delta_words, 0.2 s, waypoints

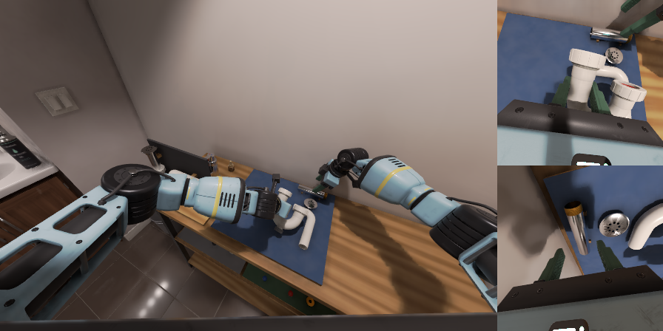R 307 535 515, -24 92 30, -45 17 -88, 61. L 121 527 404, 38 73 57, 82 1 -57, 35. Base. Camera 1447, 0 64 77, 100 0 0

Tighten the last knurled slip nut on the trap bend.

R right 0 tipaway 0 L right 0 tipaway 0 close 10 B500500500
